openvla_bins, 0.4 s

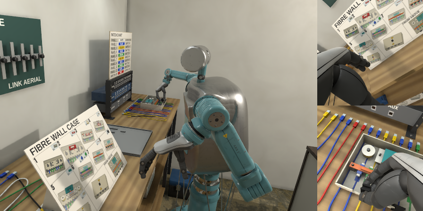R 29 -50 1810, 20 96 -20, -91 26 32, 9, tips 15 35 124, 21 59 125, 4 59 125. L 17 194 638, -8 95 30, 100 8 0, 96, tips 15 12 123, 21 -106 124, 4 -106 125. Base. Camera 574, 8 -95 -30

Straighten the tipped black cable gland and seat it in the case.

129 129 123 183 117 127 0 128 128 128 128 128 128 128 128 128 128 128 128 128 128 128 255 128 128 128 128 128 128 128 128 128 128 128 128
